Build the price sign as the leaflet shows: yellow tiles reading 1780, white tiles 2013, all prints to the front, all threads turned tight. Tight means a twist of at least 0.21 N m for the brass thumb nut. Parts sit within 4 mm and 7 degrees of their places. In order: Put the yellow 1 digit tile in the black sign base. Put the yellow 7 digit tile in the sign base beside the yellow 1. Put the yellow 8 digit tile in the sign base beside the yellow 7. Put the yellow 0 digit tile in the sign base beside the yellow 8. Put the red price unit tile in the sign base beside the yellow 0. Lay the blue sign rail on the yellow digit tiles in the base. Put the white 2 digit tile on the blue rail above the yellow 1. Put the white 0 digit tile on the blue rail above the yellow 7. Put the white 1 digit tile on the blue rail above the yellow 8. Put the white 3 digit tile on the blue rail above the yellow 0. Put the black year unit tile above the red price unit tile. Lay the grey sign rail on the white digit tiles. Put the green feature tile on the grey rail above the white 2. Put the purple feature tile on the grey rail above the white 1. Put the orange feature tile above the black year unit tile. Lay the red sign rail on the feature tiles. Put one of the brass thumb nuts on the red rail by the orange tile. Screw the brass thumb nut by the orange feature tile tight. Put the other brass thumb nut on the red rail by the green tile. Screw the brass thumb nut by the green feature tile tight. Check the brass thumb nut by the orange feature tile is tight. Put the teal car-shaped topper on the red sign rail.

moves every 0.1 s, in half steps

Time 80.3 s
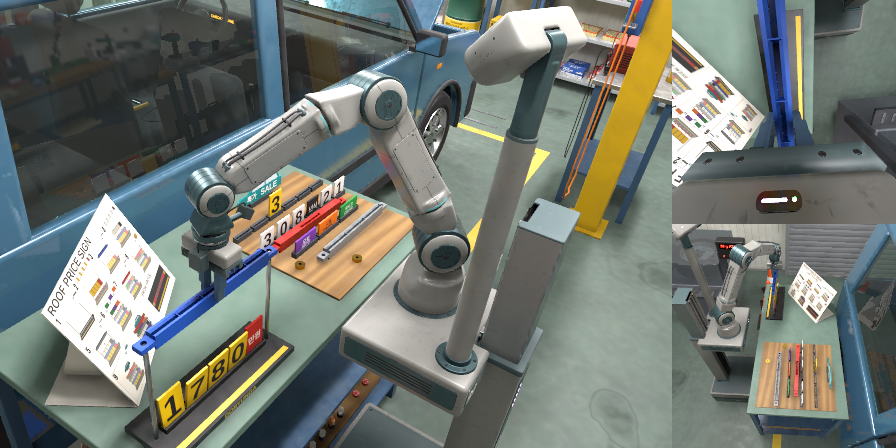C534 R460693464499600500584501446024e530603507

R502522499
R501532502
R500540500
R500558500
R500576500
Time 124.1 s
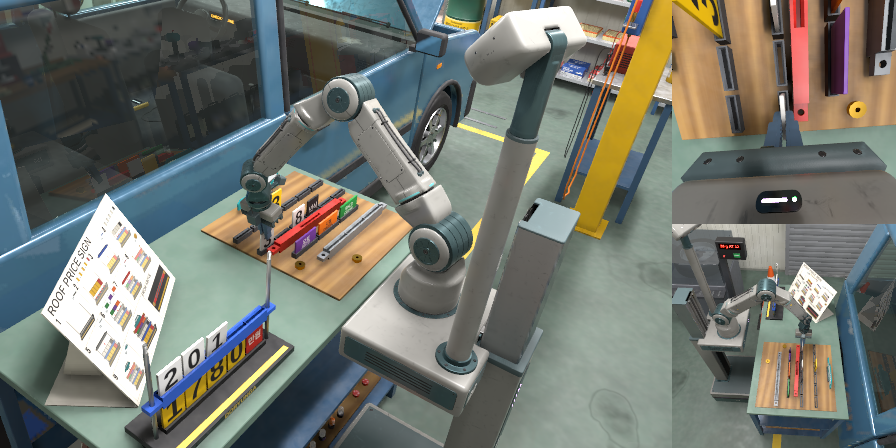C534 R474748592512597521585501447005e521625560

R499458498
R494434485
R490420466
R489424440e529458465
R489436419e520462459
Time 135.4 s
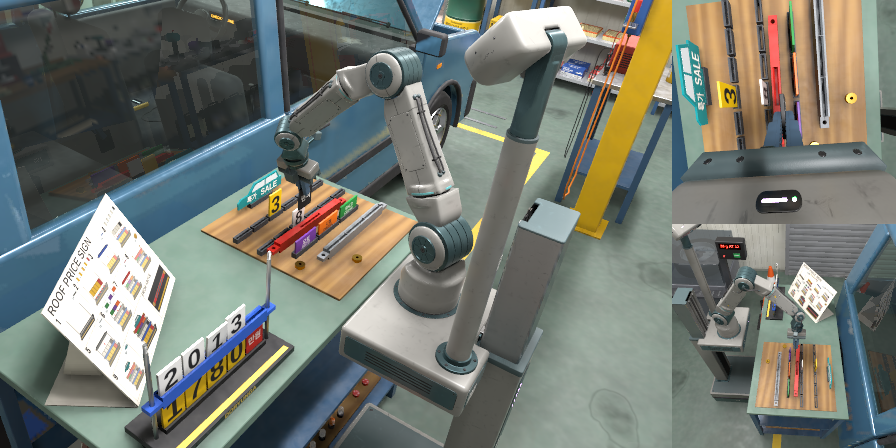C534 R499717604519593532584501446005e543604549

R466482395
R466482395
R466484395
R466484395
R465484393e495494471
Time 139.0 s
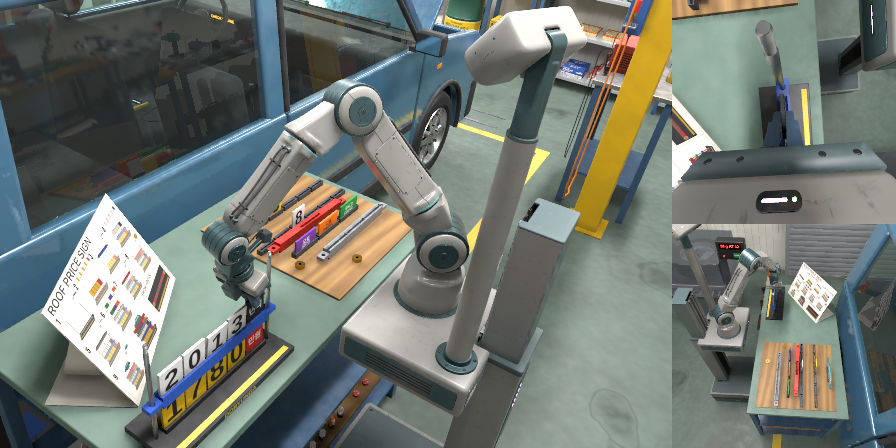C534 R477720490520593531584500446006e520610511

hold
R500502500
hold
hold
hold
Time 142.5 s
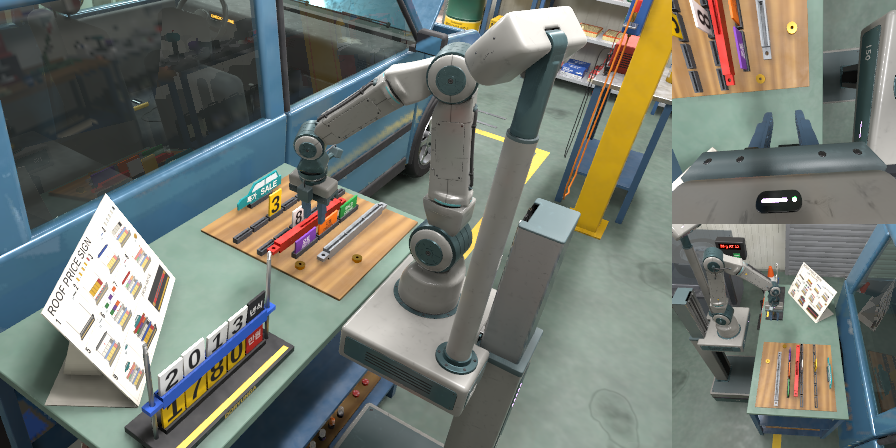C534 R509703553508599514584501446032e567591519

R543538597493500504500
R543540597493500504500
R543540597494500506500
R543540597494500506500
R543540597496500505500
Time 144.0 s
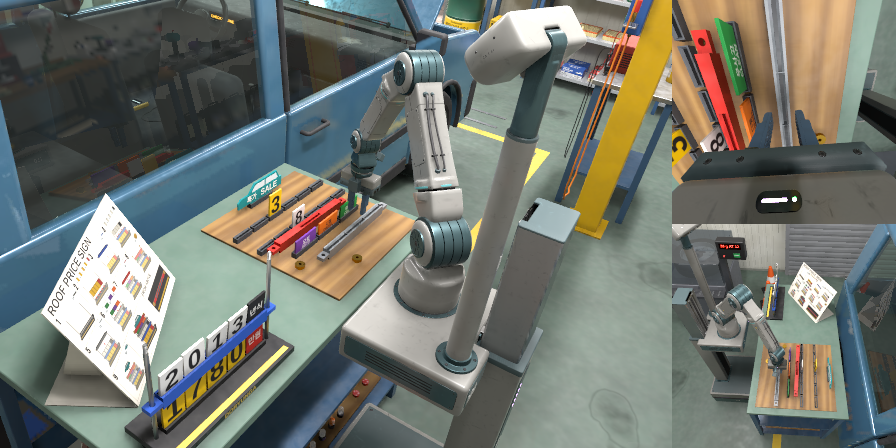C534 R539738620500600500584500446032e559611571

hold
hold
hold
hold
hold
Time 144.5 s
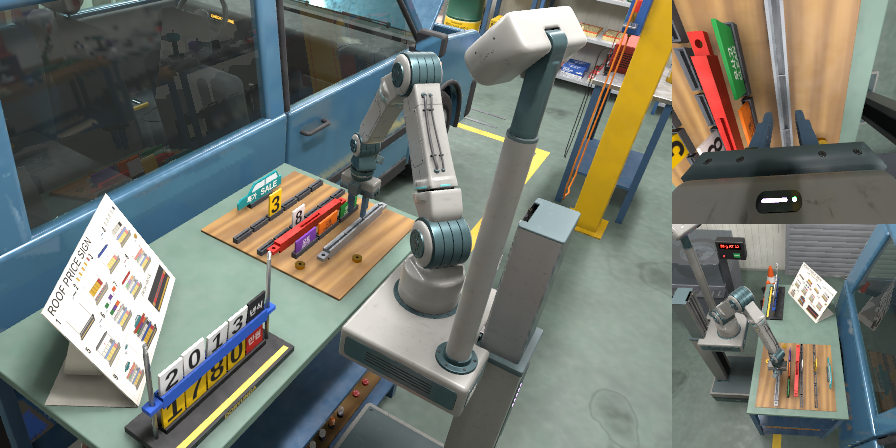C534 R540741621500600501584501446032e559612572

R500520500
R500540500
R500562500
R500568500
R500554500
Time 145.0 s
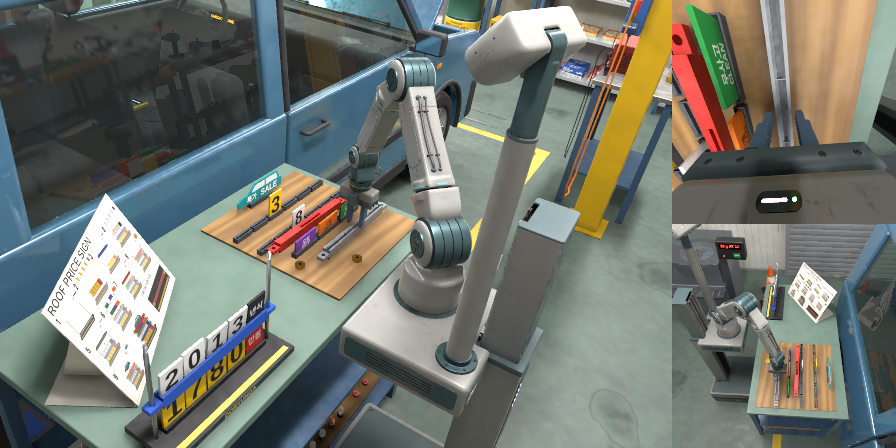C534 R540752621500600500584500446032e556619578

R500530500
R500512500
R500506500
hold
hold
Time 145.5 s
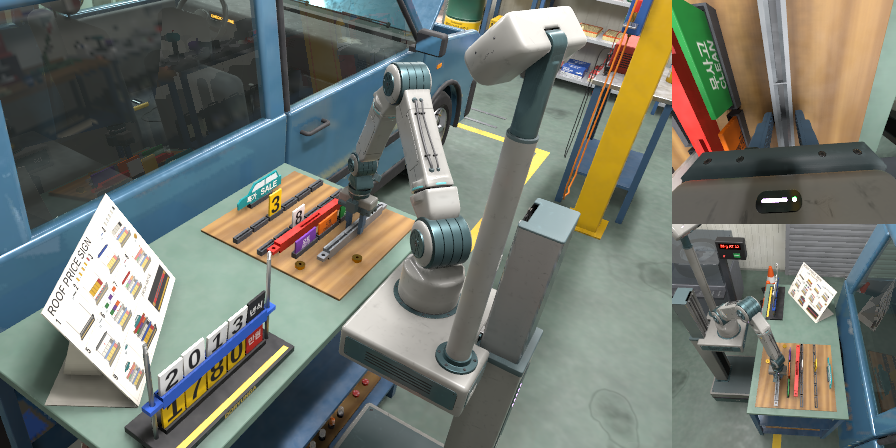C534 R540757621500600501584501446032e555622581

R500498500500500500468
hold
R500500500
hold
R500496500
R500478500
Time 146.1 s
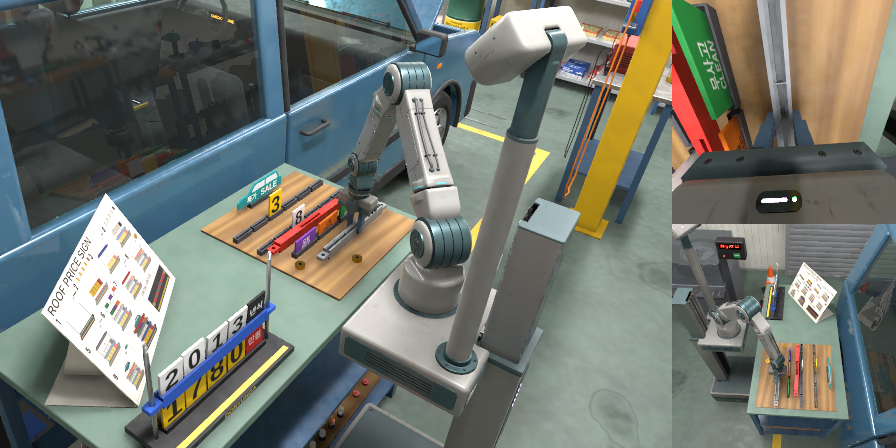C534 R540757621500600501584501446024e555621581

R499456498
R498428492
R492412482
R477410460
R465422437e493444419
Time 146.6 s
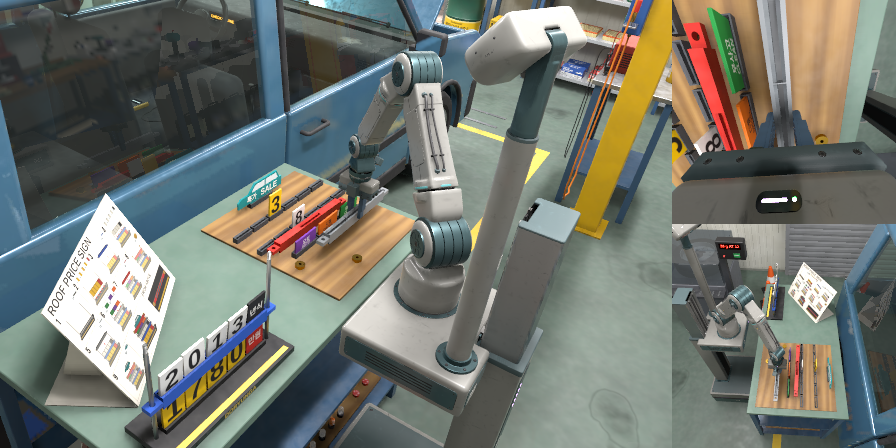C534 R538741619500600501584501446024e558610569

R456434422
R452444415
R451450413
R453454412
R450454411
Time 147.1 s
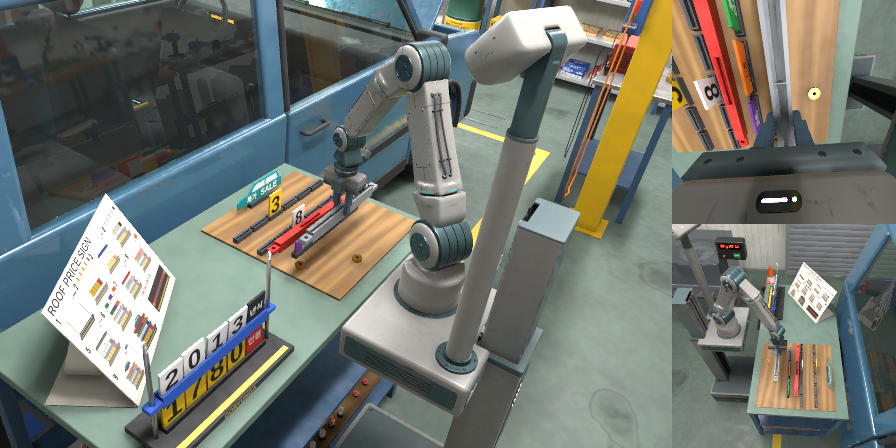C534 R525724595500600501584501446024e557599548

R451456408
R449456409
R449458409
R449458409
R451458408
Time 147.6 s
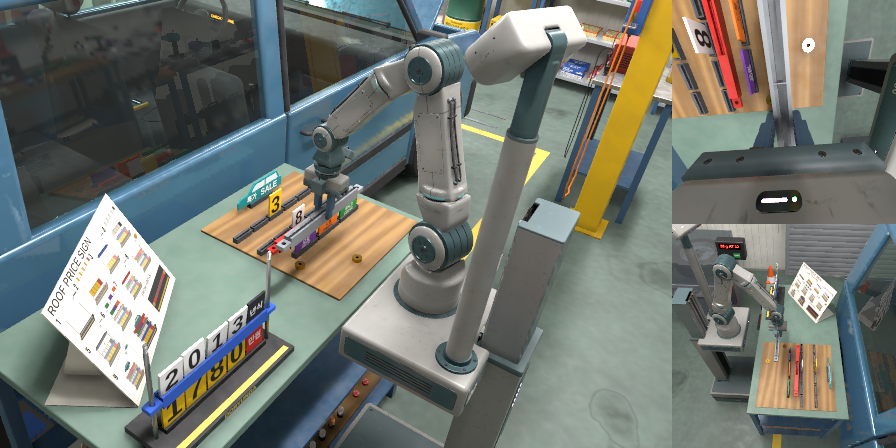C534 R512713572500600501584501446024e560593532

R449458409
R449458409
R449458409
R449458409
R449460409
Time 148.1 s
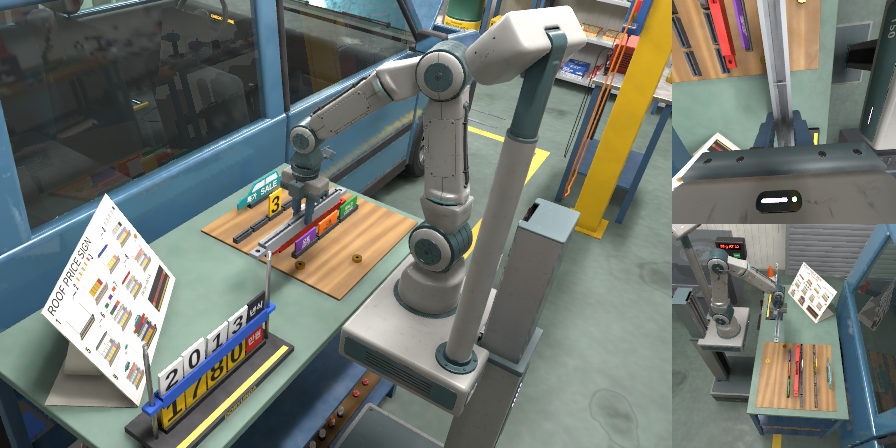C534 R498703548500600501584501446024e564591522

R449460409
R451460408
R451460408
R451460408
R452462407
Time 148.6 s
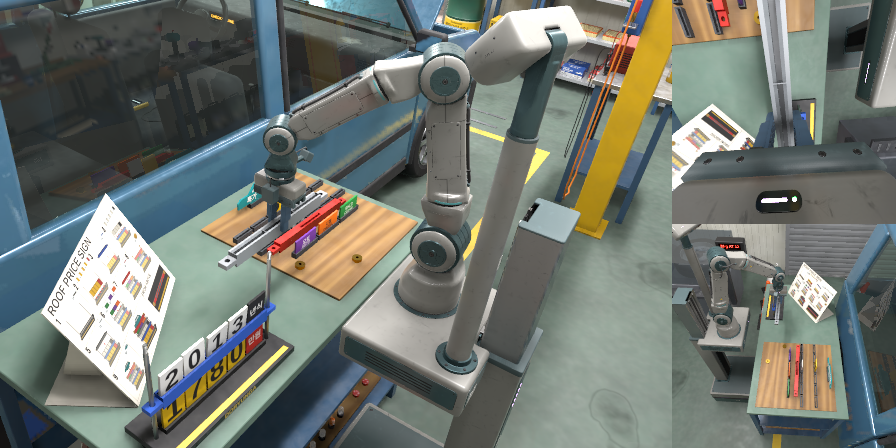C534 R485692524500600500584501446024e562591518

R453464405
R455466404
R457470403
R457472400
R459476399
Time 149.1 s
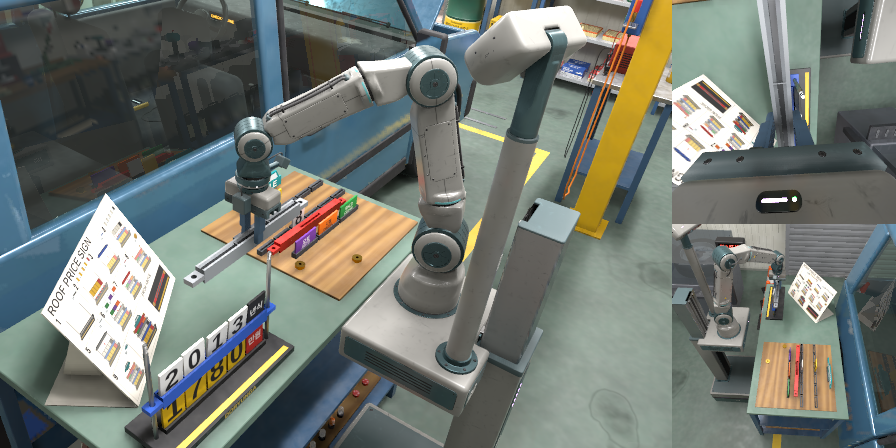C534 R473684499500600500584500446024e553593517

R461480398
R462486395
R463494397
R467508404
R471524415
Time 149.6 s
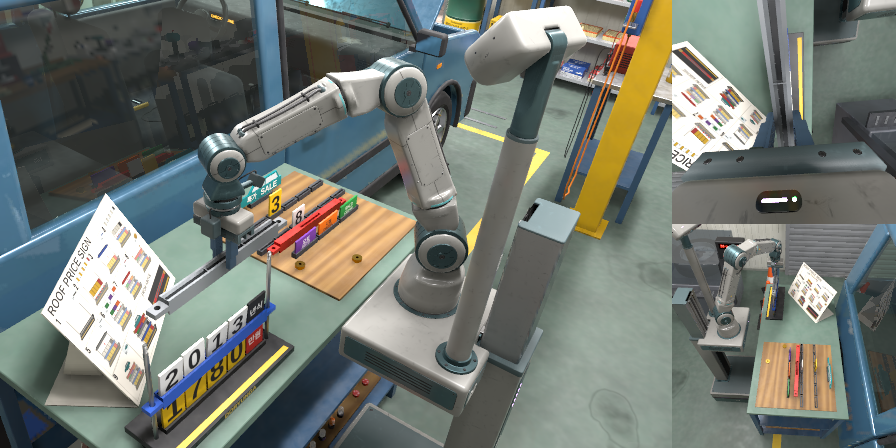C534 R463682473500600500584500446024e538599512

R480532445
R490534471
R497520490
hold
hold
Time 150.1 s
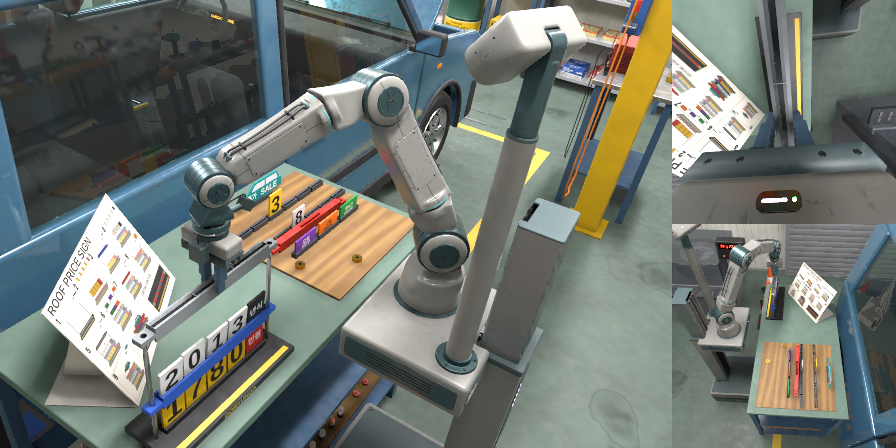C534 R460688464499600500584500446024e531602509

hold
hold
R501500502
R500504500
R500508500
R500510500
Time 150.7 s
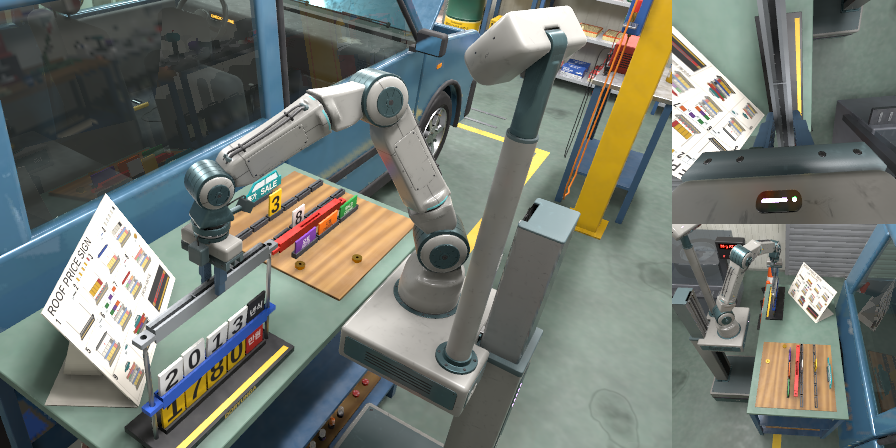C534 R460689464499600500584500446024e531603509

R501510502
R501510502
R501512502
R500512500
R500510500
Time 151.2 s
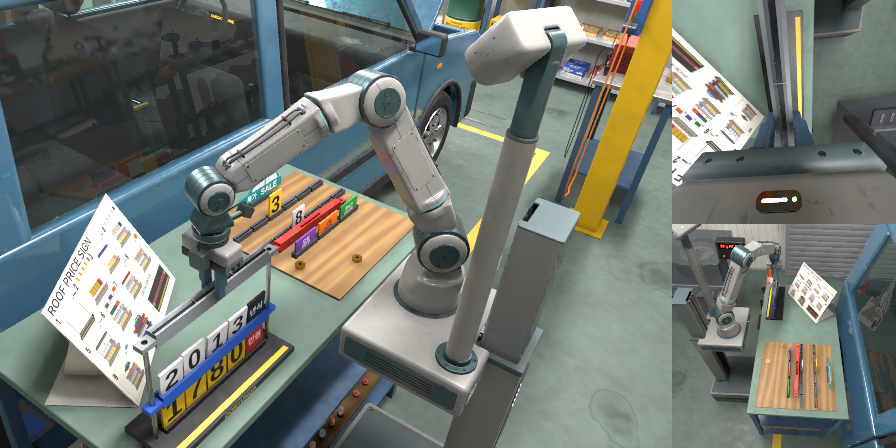C534 R460692465500600500584500446024e530603509

hold
hold
hold
R500508500
R500518500
R500526500
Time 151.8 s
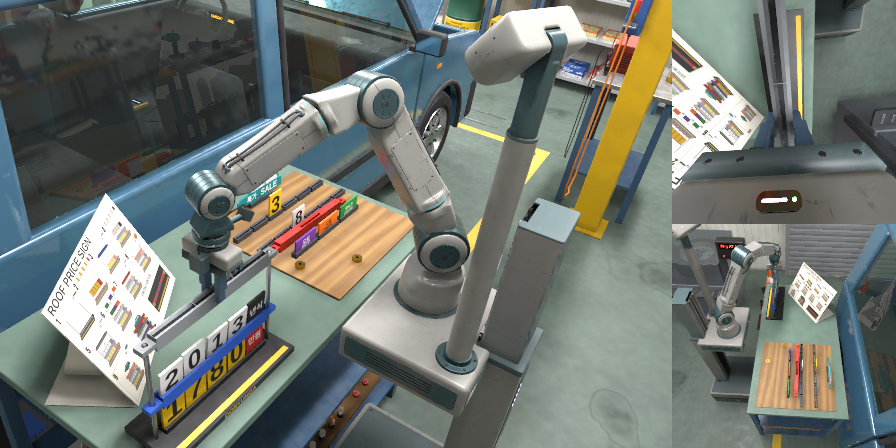C534 R460695465499600500584500446024e529604509

R502528499
R503538501
R500550500
R500554500
R501552502
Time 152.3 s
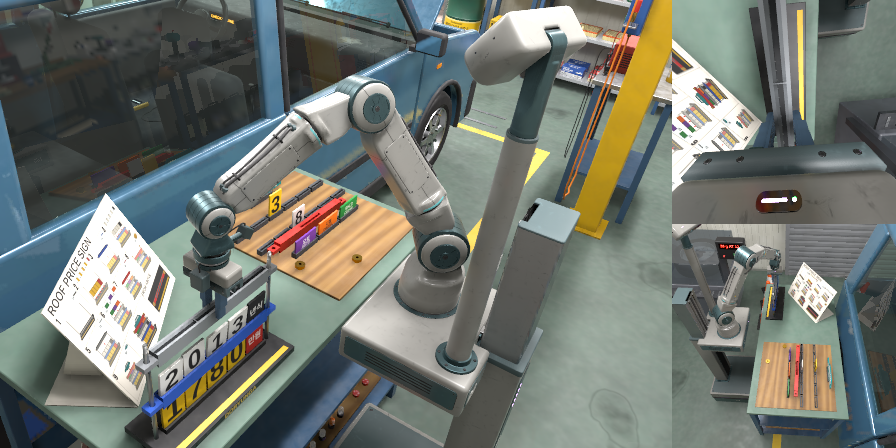C534 R460706464500600500584500446024e525607508

R501542502
R500530500
R500520500
R500516500
R500510500
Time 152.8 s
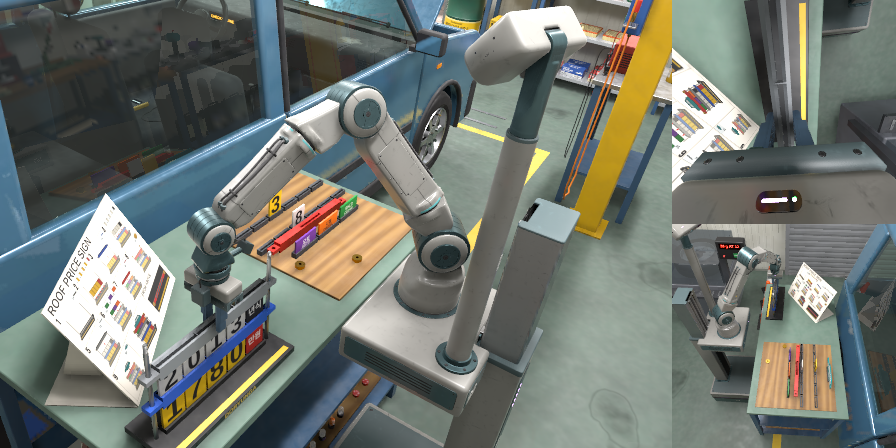C534 R460714464499600500584500446024e521609507

R500504500
hold
hold
R501502502500502500512
hold
hold
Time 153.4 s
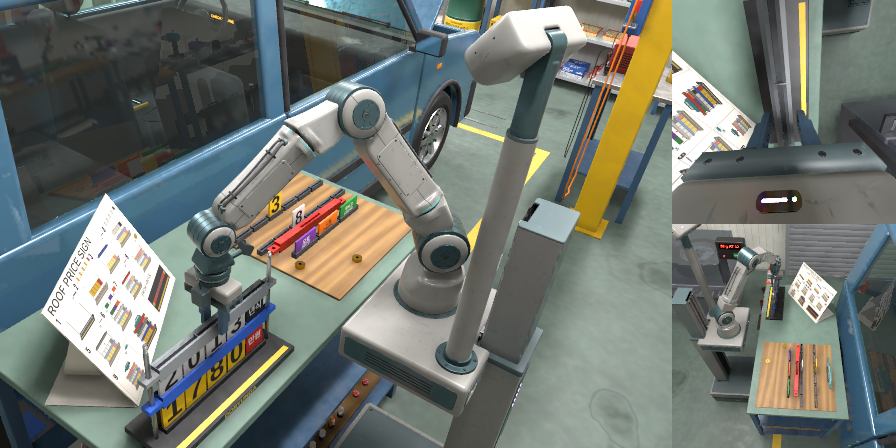C534 R460715465499600500584500446036e521609507

hold
R500486500
R500464500500498500500
R503444514500498500492
R506434540
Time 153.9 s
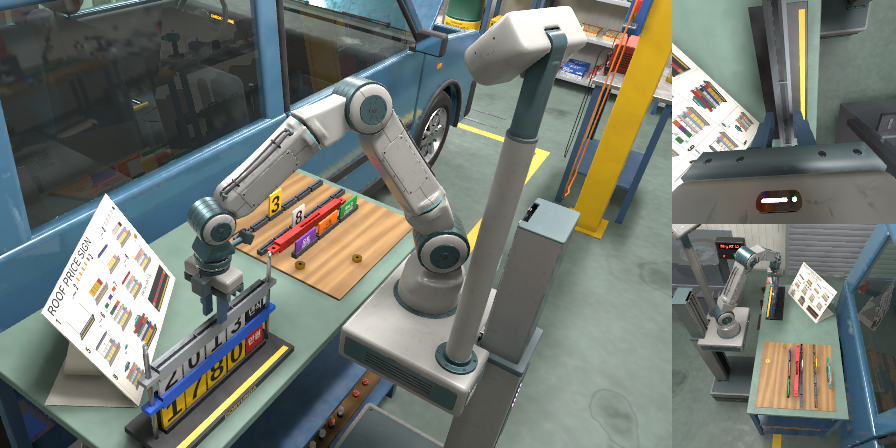C534 R460707466499600500584500447028e524607508

R512444569
R517470596
R522494612
R522508616
R525512614
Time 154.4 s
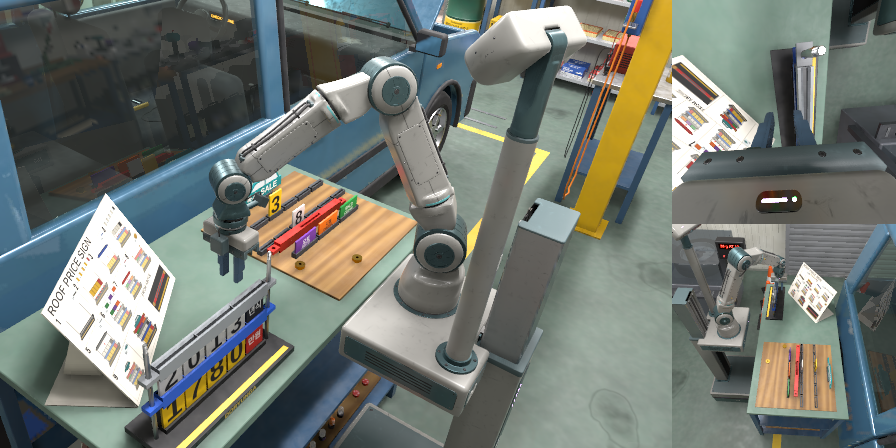C534 R466702492499600500584500446028e536600518

R527516613
R531518611
R534518609
R539518609
R542520607
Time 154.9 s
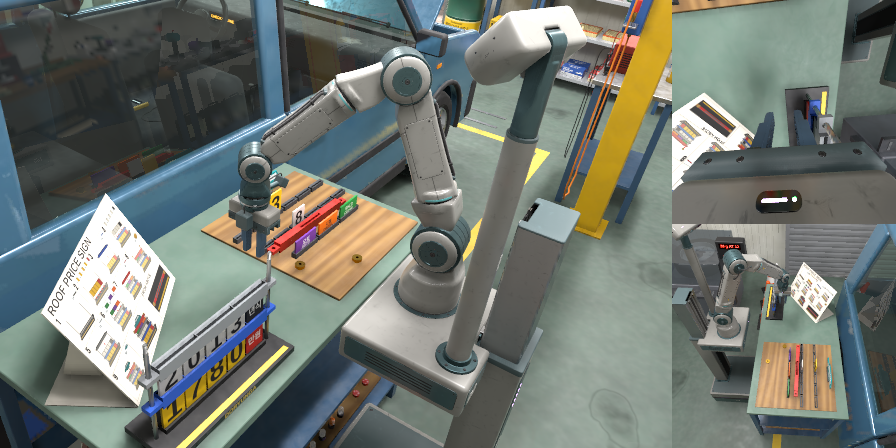C534 R475707521499600500584500446028e545597525

R546520605
R546520605
R548520606
R548520606
R550520605
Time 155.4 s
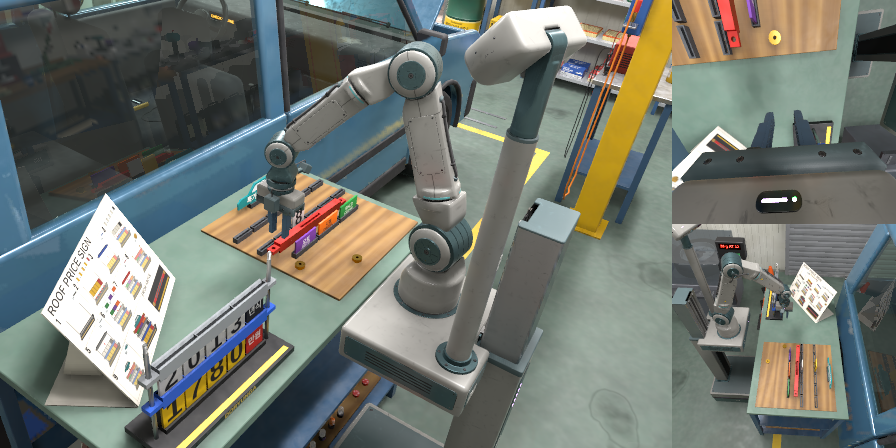C534 R487712548499600500584501447028e551596531

R549520603
R549520603
R549520603
R547520604
R547520604
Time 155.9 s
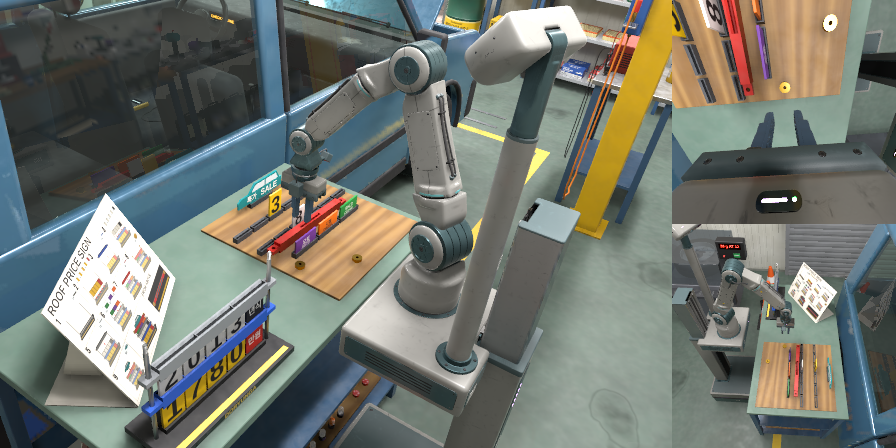C534 R500717575499600500584501446028e553597541

R550520605
R550520605
R549522603
R549522603
R550520605
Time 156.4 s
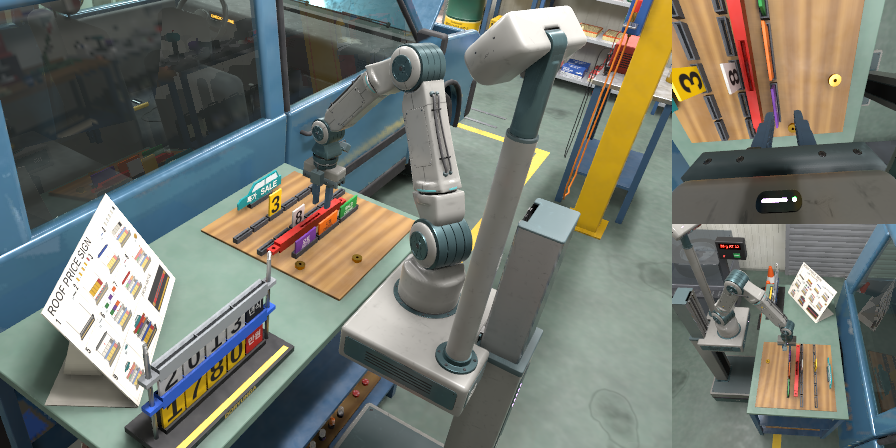C534 R513723602500600500584500446028e556602555

R550520605
R547522604
R546524602
R548528601
R550532601
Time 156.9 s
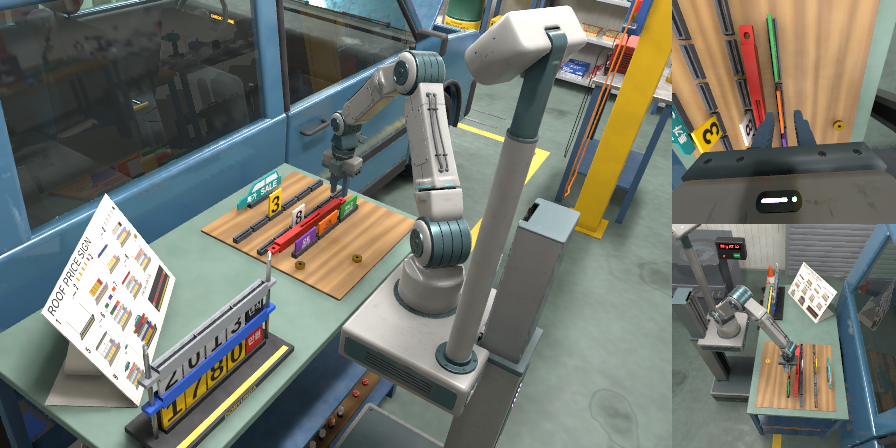C534 R525728626500600500584500446028e559611571

R545538596
R540546588
R531550567
R518550540
R508536518
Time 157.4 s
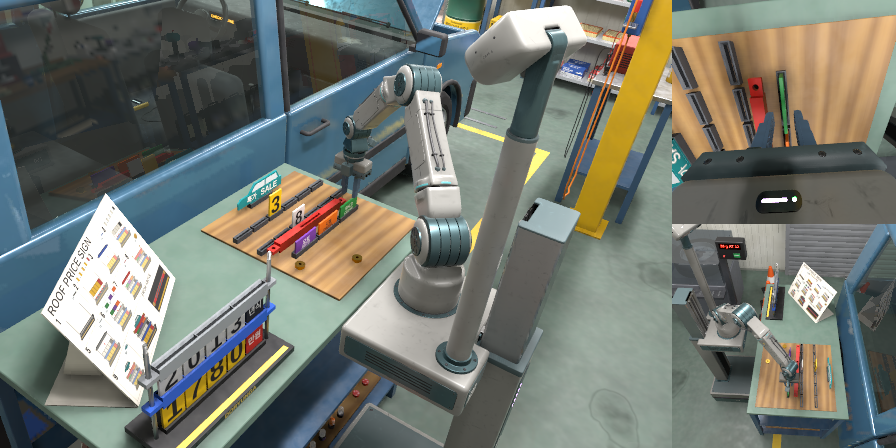C534 R535741646500600500584500446028e563624586

R502516503
hold
hold
hold
R500526500
